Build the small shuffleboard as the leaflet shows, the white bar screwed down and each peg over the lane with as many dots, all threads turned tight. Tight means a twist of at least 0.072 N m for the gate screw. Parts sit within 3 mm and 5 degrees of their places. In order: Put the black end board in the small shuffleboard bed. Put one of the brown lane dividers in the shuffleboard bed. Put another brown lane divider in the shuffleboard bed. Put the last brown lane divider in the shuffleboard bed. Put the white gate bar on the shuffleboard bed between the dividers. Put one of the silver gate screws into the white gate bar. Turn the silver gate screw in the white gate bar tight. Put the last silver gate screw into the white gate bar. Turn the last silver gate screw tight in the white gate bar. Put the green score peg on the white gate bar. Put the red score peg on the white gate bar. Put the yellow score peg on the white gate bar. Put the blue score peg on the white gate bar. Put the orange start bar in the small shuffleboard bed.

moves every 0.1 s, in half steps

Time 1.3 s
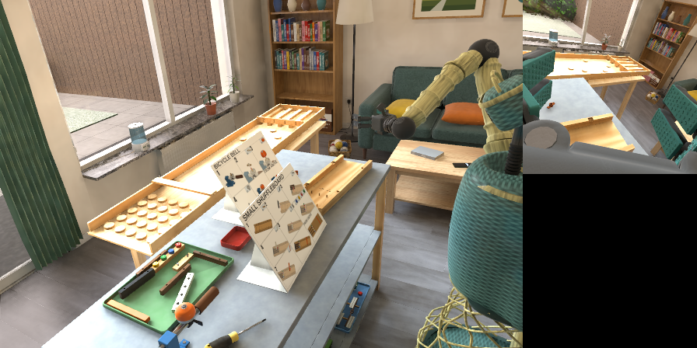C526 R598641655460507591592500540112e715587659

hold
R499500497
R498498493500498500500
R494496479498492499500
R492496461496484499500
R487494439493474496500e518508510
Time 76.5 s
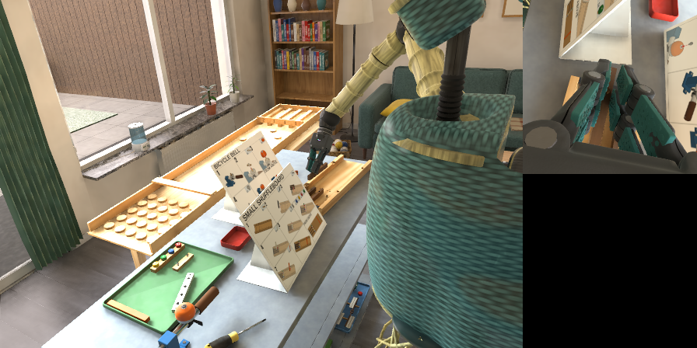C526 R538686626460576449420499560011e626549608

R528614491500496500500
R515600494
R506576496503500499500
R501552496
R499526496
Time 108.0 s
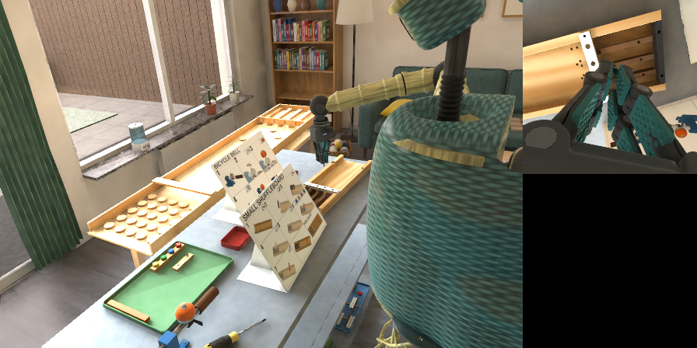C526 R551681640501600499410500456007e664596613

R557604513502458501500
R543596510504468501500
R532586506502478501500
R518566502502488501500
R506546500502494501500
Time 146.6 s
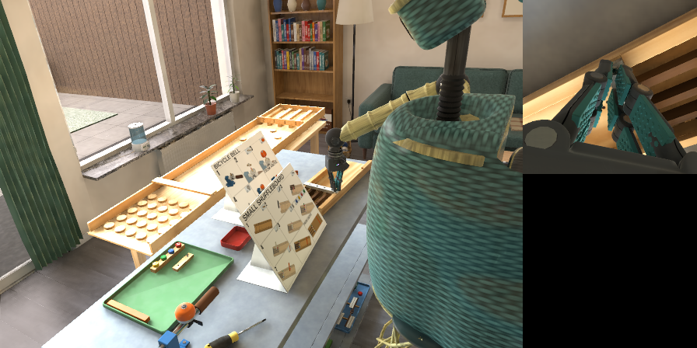C526 R565716644500600500400500492007e667604612

R514498496501600498500
R513498494501602498500
R511498491501602498500
R510498489501600498500
R506498487499600497500
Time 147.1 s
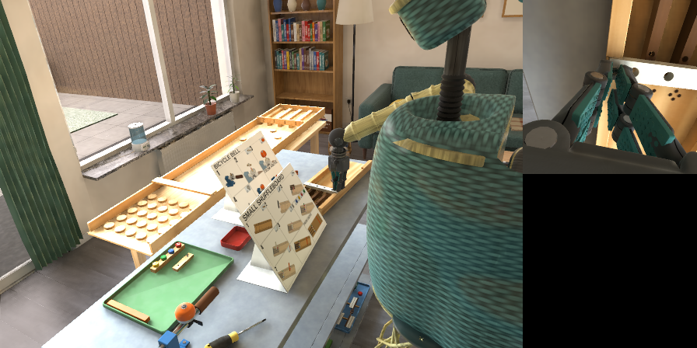C526 R568716643500600501437499577007e672606610

R504498487499600497500
R503498486500598500500
R501498485500596500500
R499498485500596500500
R494498485500596500500
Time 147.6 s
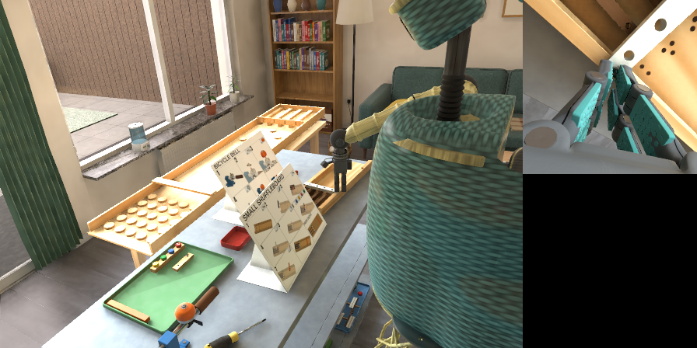C526 R569716639500600500525500597008e673607610

R492498487500598500500
R491498489500596500500e494502504
R489498490500596500500e495502503
R488498492500596500500e490498505
R487498494500596500500e487496506
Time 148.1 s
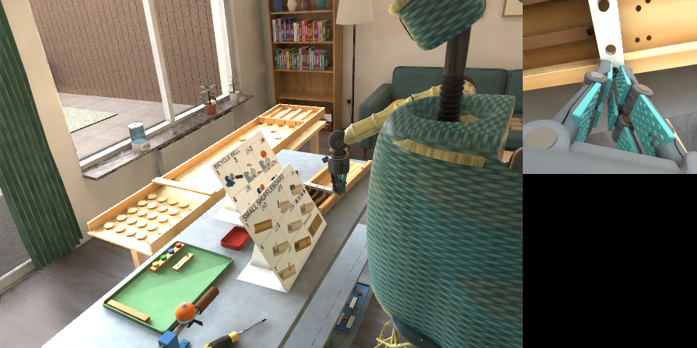C526 R567716637500600500589500546008e672607610

R486498497500596500500
R485498499500598500500
R487498502500600500500
R488498504501602498500
R489498507501602498500
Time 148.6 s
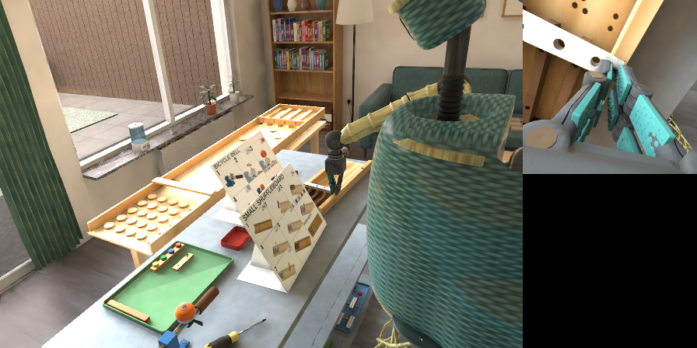C526 R563716637500600499585500447008e668604612

R490500509502602501500
R492498510502600501500
R493498508500588500500
R496498505501550498500
hold
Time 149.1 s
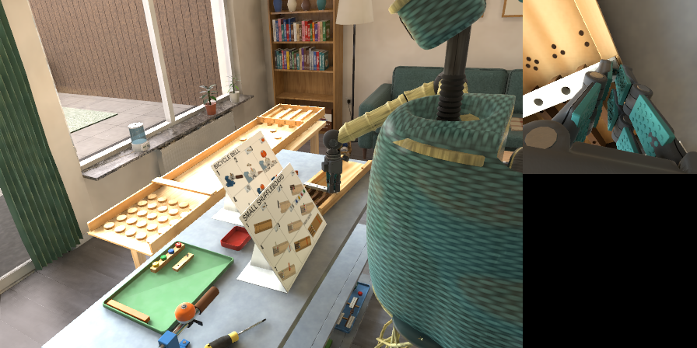C526 R561716639500600499522499402007e665603613

R499498497502502501500
hold
hold
R499498497500500500510
R499498497500500500509
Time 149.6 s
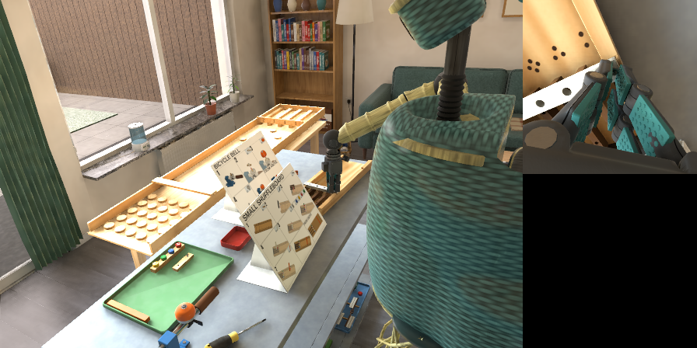C526 R561716639500600500521500402011e665603613

hold
R500498500
hold
hold
hold
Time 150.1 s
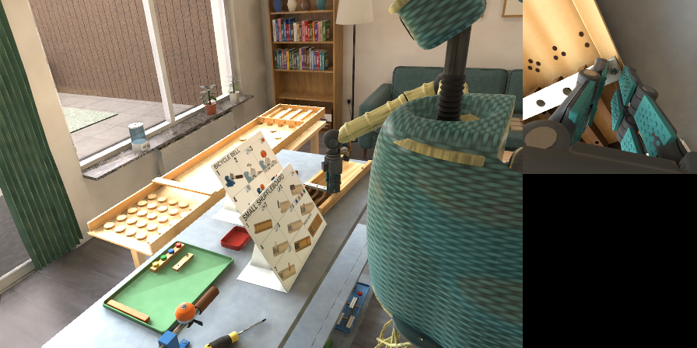C526 R561715639500600500521500402017e665603613

hold
hold
R499498497
hold
R499498497
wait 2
R499496497
R499490497
R498474499
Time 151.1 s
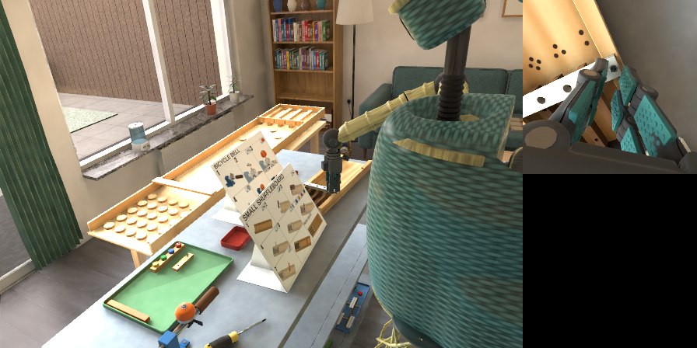C526 R561714639500600500521500402017e666603613

R498454499500498500504
R489430496501494498500
R477410494501488498500
R458396494501478496500
R439390492500470494500e461462514
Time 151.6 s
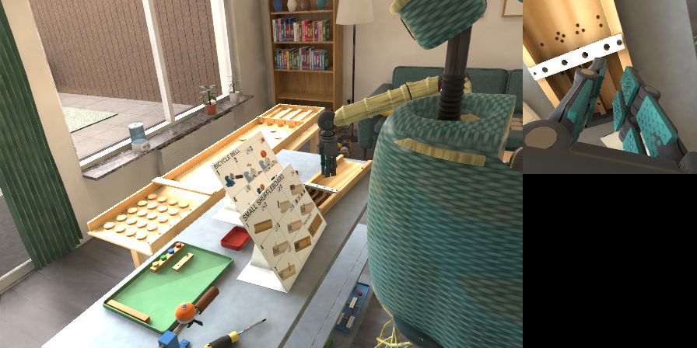C526 R554691639501600501533501406021e667601612

R424390487500464494500e439448520
R419394483502460494500
R414398480504456495500
R409404476503454497500
R406414471501454496500
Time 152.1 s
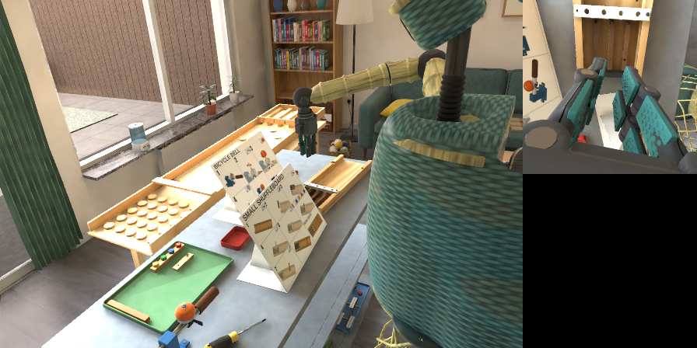C526 R531663633504600504568500426021e648584617

R406422466501452498500
R404436459500450500500
R400446447497450501500e413460502
R397464436495452503500
R396484427494452504500
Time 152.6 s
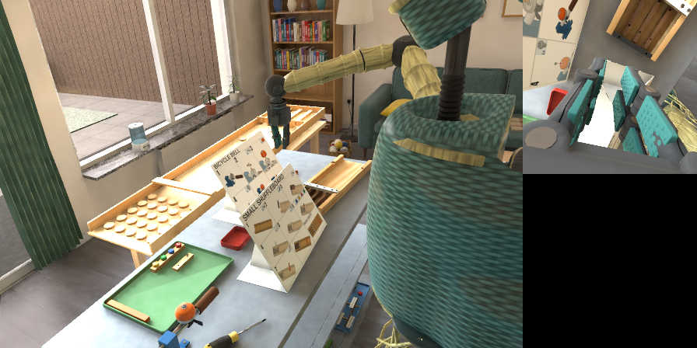C526 R504649619502600504594499465021e623571617

R400506420494452504500
R403520419495454503500
R405536420495456503500
R404548421495460503500e398514491
R407558425497462501500e392526489
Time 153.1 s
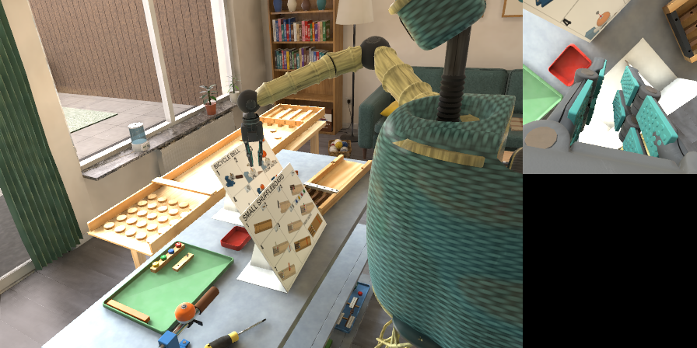C526 R476657597501600500600499507021e594568615

R409562425499462502500e394524483
R410566428499462504500e393528479
R412570428499464504500e396534476
R412572430499464502500e396540471
R412572430501464503500
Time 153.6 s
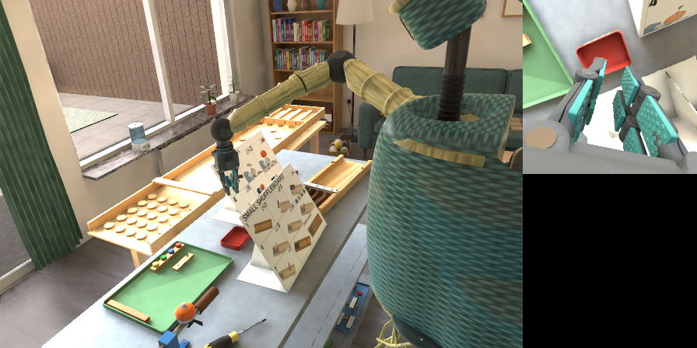C526 R452676577501600499591500542021e564577608

R412572430501464503500
R412570428499462502500
R410568428499462502500
R412568430501464503500
R415572432499464502500
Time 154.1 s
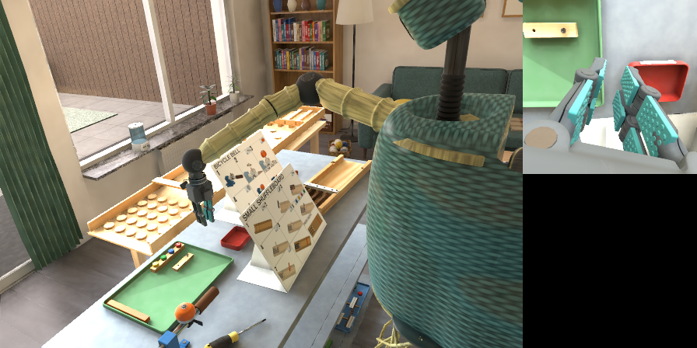C526 R427695557501600499570500571021e535590594

R419576433499464502500
R432576446501470504500
R449574458501478504500
R470564475499486502500
R486550491
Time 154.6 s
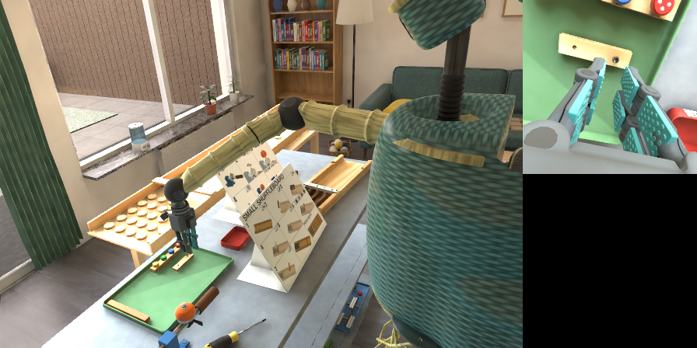C526 R413714545501600498553501585021e518607579

R496530501501498503500
R502514501
R501504503
hold
hold
hold
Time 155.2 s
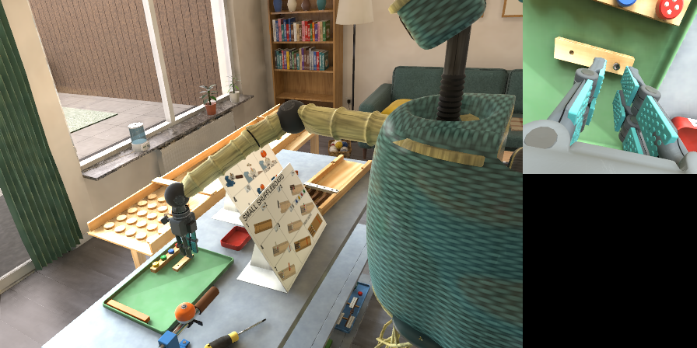C526 R413717545500600499552501585021e517610578

hold
hold
hold
R502500501
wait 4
R500504500
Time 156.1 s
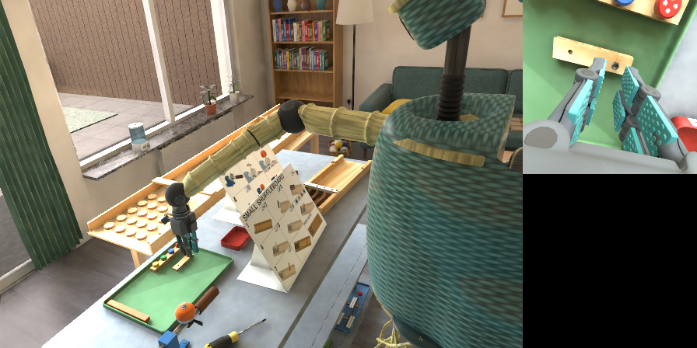C526 R413717545500600499552501585021e517610579

R499508502
R501508503
R499508502
R500508500
R501510498
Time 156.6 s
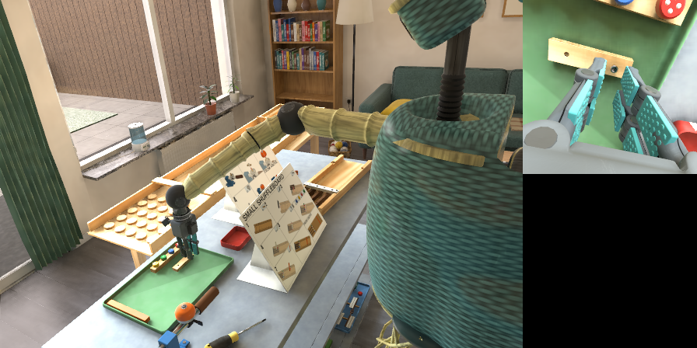C526 R413720546500600499552501585021e517611578

R500510500
R500508500
R500504500
hold
R500500500500500500479
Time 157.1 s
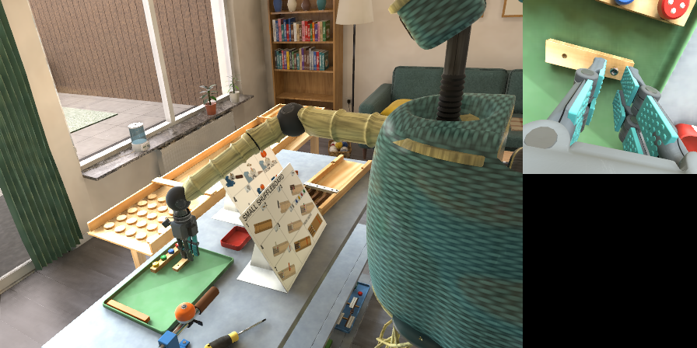C526 R413721546500600499552501585021e517612578

hold
hold
hold
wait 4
R501496498
R501490498
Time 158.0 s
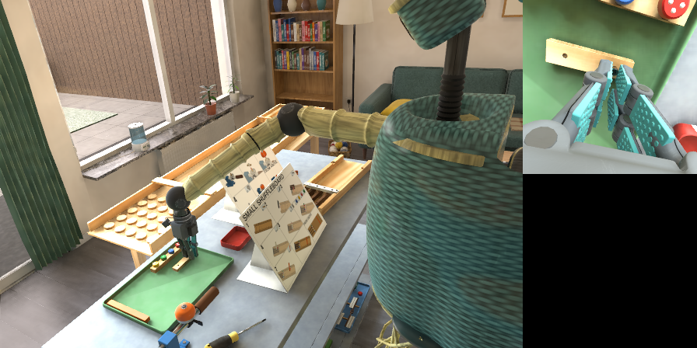C526 R413721546500600499552501585008e517612578

R500474500
R503456503
R521440520500488500500
R540434537500474500500
R561438556499460502500
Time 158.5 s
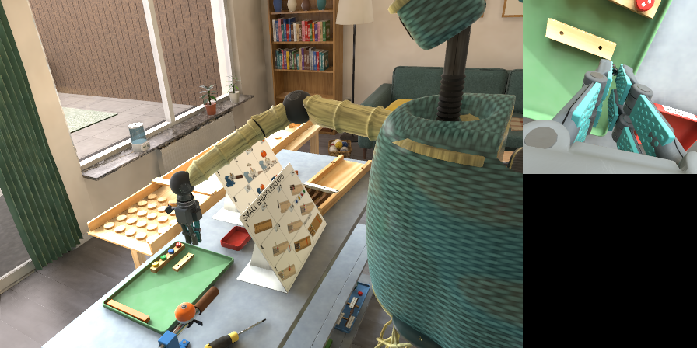C526 R419707551499600500540501591008e523603584

R576448570499450502500
R583456579499446504500
R585462579499444502500
R587466582499444502500e604484567
R585466581499444502500e608490562
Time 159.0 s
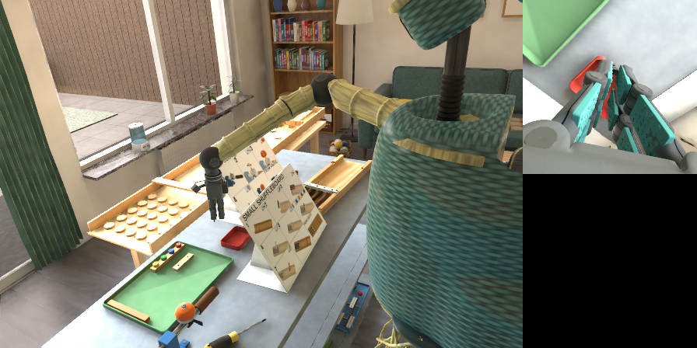C526 R442696573495600499490501599008e549595604

R585466581499444502500
R585466581497444501500
R584464583497444503500
R584466583497444503500
R584468583497442501500
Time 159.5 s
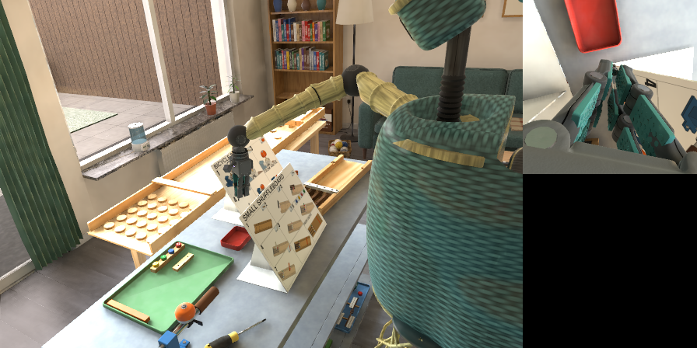C526 R465686596494600494440501580008e579592617

R581468584497442501500
R580468584497444501500
R581472584497444501500e590512515
R583476587497442501500
R583484587496442499500
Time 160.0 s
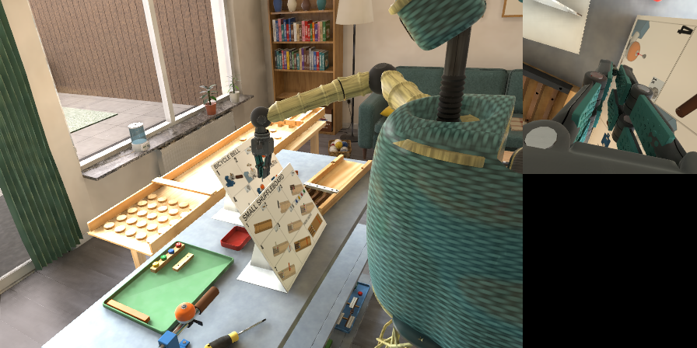C526 R488679620496599489407500537008e605594622

R580492588498442499500
R580500590500442500500
R580512588503444499500
R581522586507444498500
R577536585508444501500
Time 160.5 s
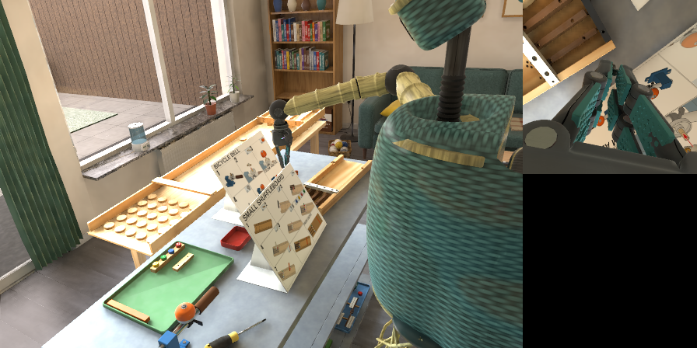C526 R510682644502600491401500484008e622597623

R574548582508446501500
R573560579509448503500e545528498
R566568573511452504500e543532498
R556574559509462505500
R544574546507470504500
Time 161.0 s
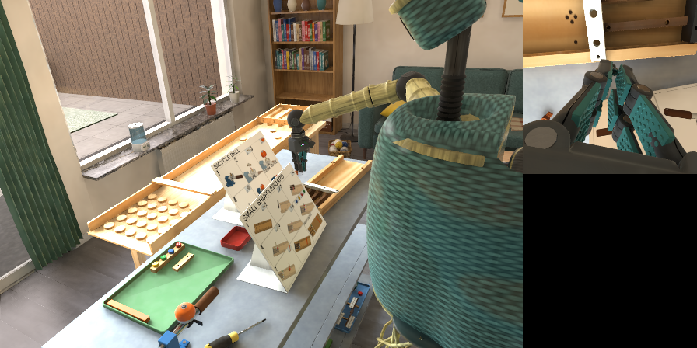C526 R528700664501600499418500443008e633604622

R525564527506480502500
R511548510504492501500
R502530501
R499512497
hold
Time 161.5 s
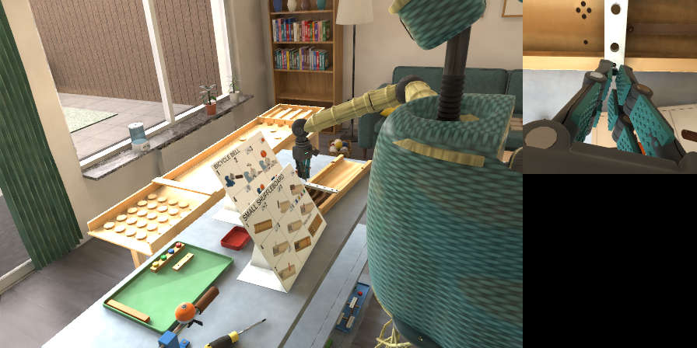C526 R531710667500600501421501438008e633608622

R501500498
hold
hold
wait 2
R497498497
R497498497
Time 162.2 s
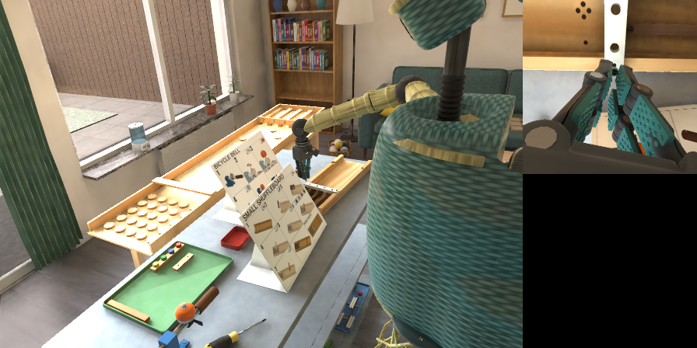C526 R531710667500600501421501438008e633608622

hold
hold
R501500498500498500500
R498504499
R498506499
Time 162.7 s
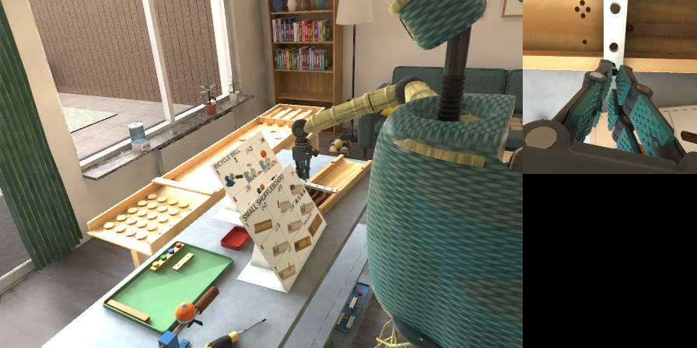C526 R530711667500600501422501438008e633608622

R499508497502500501500
R501508498
R501508498
R498508499
R498508499
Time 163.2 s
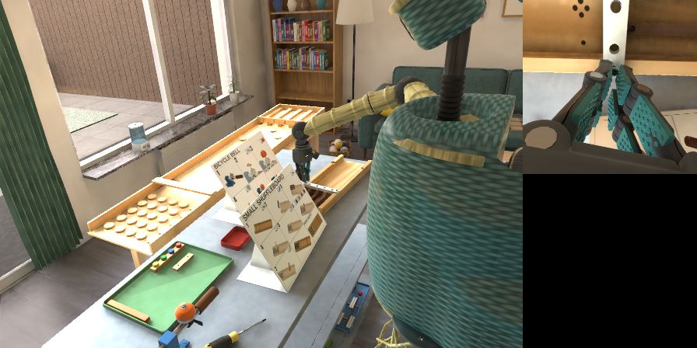C526 R530713667500600501422501438008e632609622

R499506497
R501506498
R501506498
hold
hold
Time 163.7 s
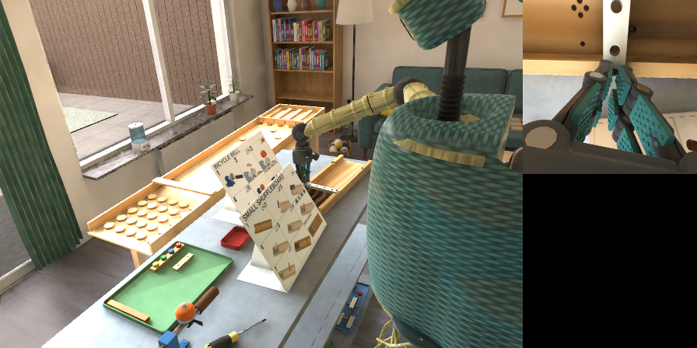C526 R530715667500600501422501438008e632609622

R504500501500544500500
R509500503500588500500
R512500502500600500500e508502501
R513500500501600498500e509504499
R512500496501598498500e509502499
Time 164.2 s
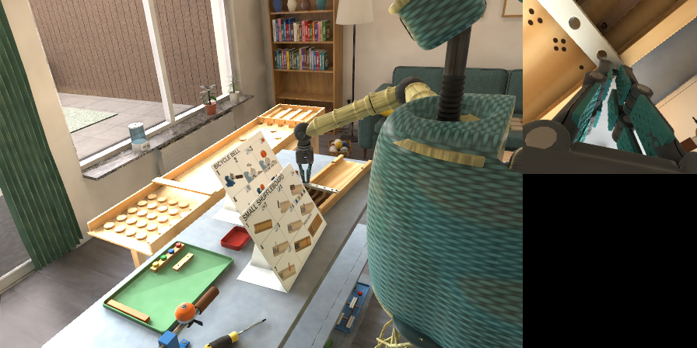C526 R533715668501600501401501513008e633609622

R513500494501598498500
R511500491501598498500
R510500491501598498500
R506500487501598498500
R504500487500600500500
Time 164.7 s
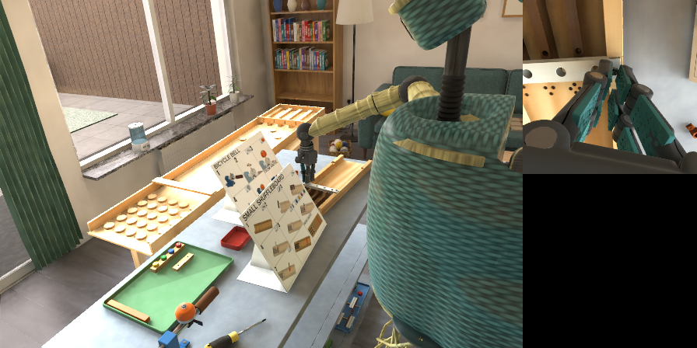C526 R536715666501600500452500588008e636608622

R503500486500600500500e511506499
R501500485500600500500
R499500485500598500500
R494500485498598499500
R492500487498600499500
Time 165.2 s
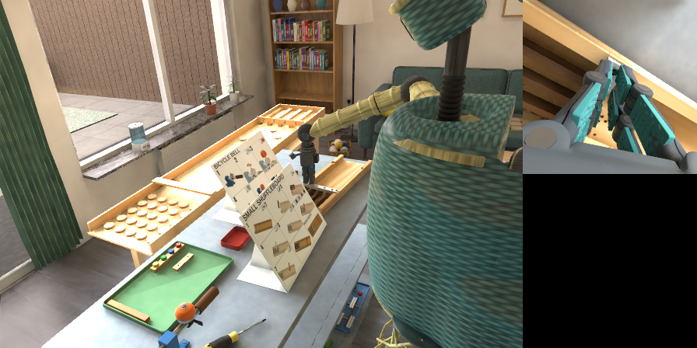C526 R536715662501600499544501590008e638608621

R489500488500598500500
R489500490500598500500
R488500492500598500500e493502502
R485500493500598500500e493506502
R484500497500600500500
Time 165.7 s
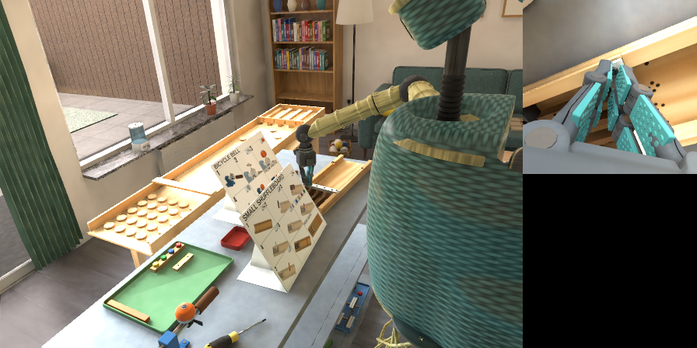C526 R534715660500600499597500526008e636608622

R485500499502598501500
R485500501502598501500
R486500504500598500500
R487500506500598500500
R489500509502600501500e491500501
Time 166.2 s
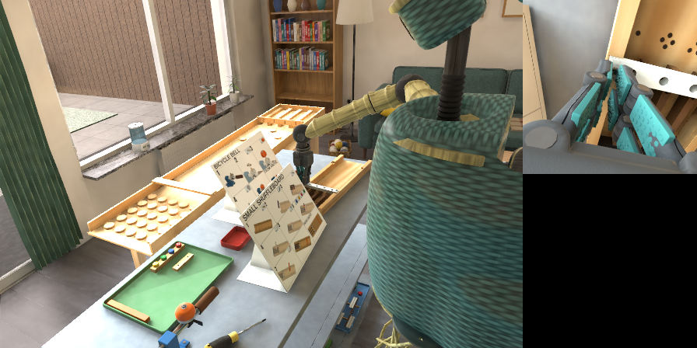C526 R530715661499600499571500430008e633606622

R490500509503602499500e491504501
R494500513503602499500
R496500513502602501500
R497500509502574501500
R499500504500530500500
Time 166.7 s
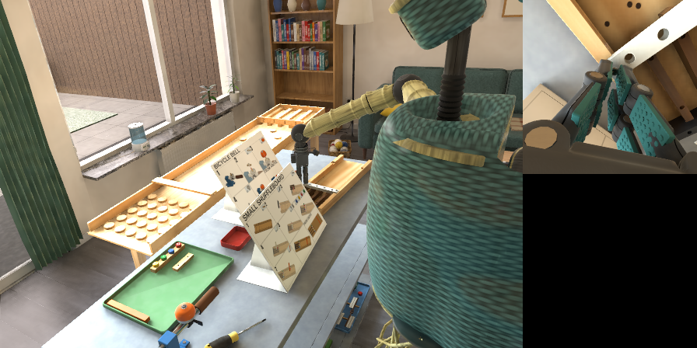C526 R529715664499600501498500400008e630606622

hold
hold
R500500500502500501510
R500500500502500501509
R501500498
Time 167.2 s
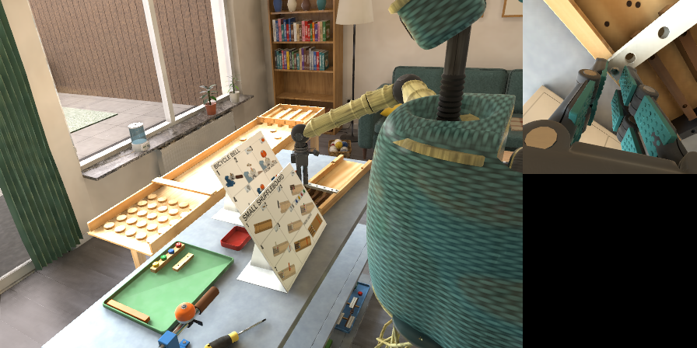C526 R529715664499600501497501400017e630606622

hold
R499498496500486500500
R501498492500448500500
R502500488500414500500
R504500487500400500500
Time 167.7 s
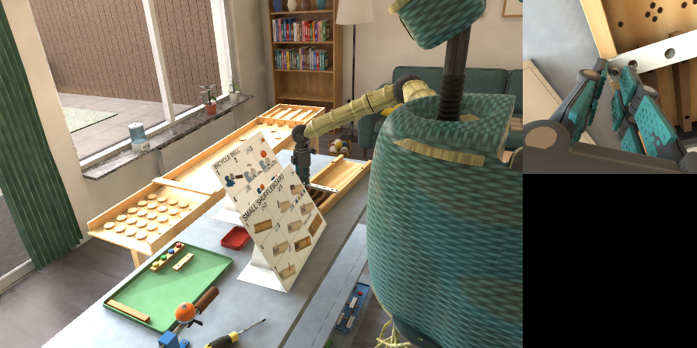C526 R529715662499600501542501409017e631606622

R506498487499400502500e515510499
R508498488497400501500
R510500489500400500500
R511498493500400500500
R512498496500400500500
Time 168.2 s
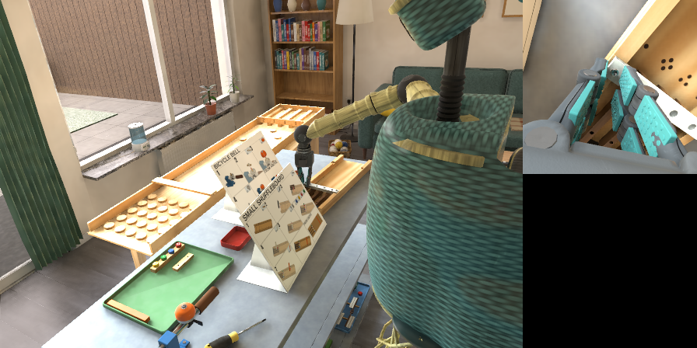C526 R532715660499600499598501482017e635607622

R511498497500402500500
R513500500500402500500
R512500502498402499500
R509498503497404501500e511508499
R509498505499404502500
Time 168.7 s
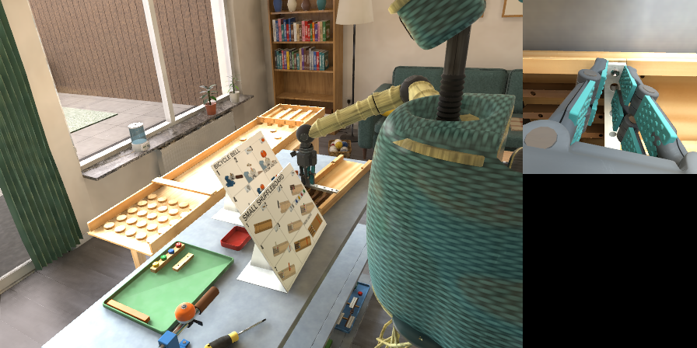C526 R535715661500600498573501568017e637608621

R509500510500404500500
R505500510500404500500
R503498511499404502500
R503498511500404500500
R501500511500404500500
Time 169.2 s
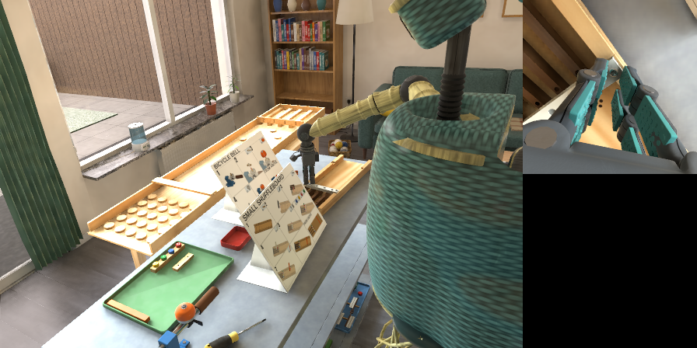C526 R537715664501600499490501599017e637608621

R497500509500402500500e495508503
R494498511500400500500
R492498510500400500500
R489498509499400502500
R488500504499398502500
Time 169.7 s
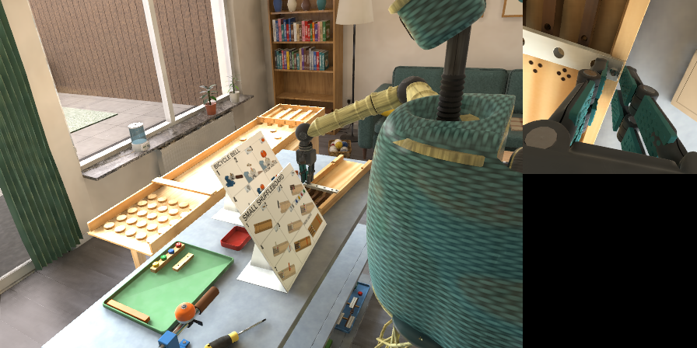C526 R535715667501600500413501549017e635609622

R487498502500400500500
R487498502500400500500
R487498500500400500500e495506503
R487500496500398500500e494506500
R487500494500400500500e494502500
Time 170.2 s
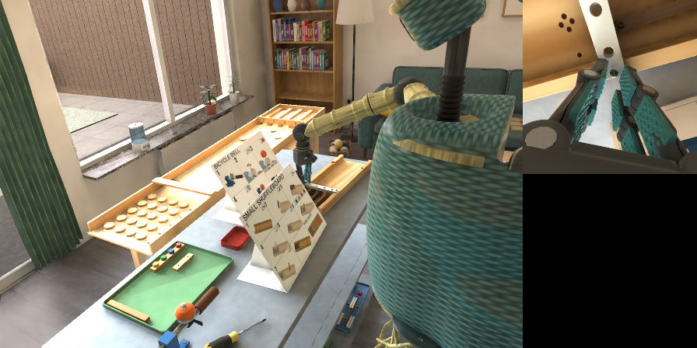C526 R531715667501600501410501456017e632609622

R490498492499412502483e496500501
R494498494500452500500e499502502
R499498497500486500500
hold
R500498500500514500500
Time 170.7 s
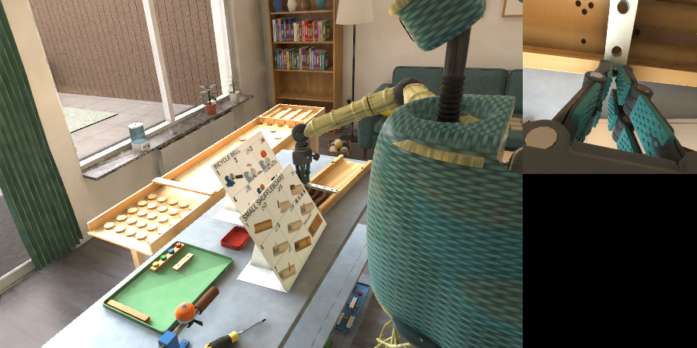C526 R530715666500600501427501431008e632610622

R506498502500552500500
R509498505500586500500
R511498504501598498500
R513498500503600499500
R511498497503600499500e511500499
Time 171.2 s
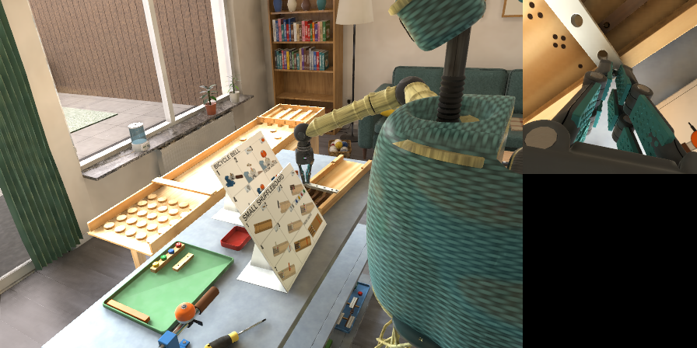C526 R533715667500600501400500507008e633609622

R512498496501600498500e508504501
R511498493501602498500e509502499
R510498491501602498500
R508498488500600500500
R506498487500600500500
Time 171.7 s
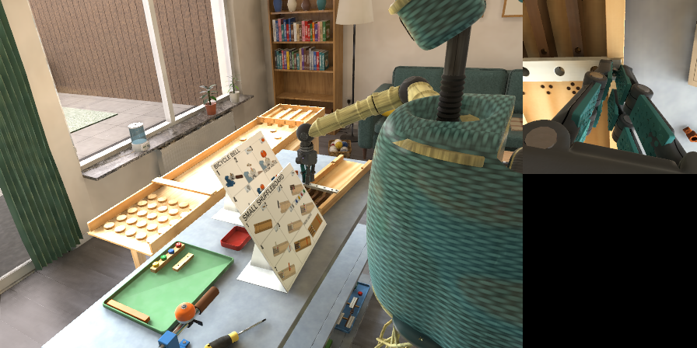C526 R536716666501600500449500586008e636609622

R504498487498598499500
R501498485498598499500
R499498485501598498500
R496498486500596500500e504502499
R494498487500596500500e506508500
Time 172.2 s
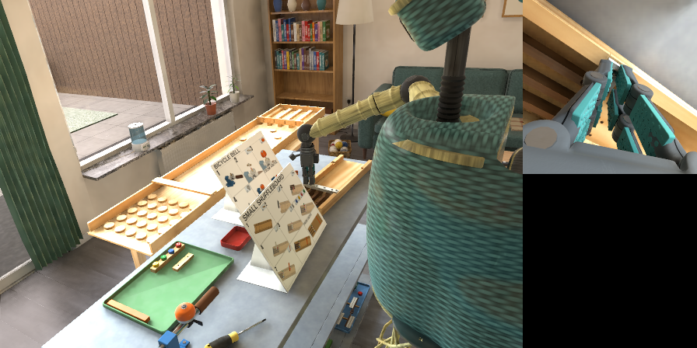C526 R536716663501600499530501595008e637608621

R492498487500596500500e498502499
R491498489500596500500e496494501
R489498490500596500500e493500502
R487498494500594500500e496500501
R487498496502596501500e496500501
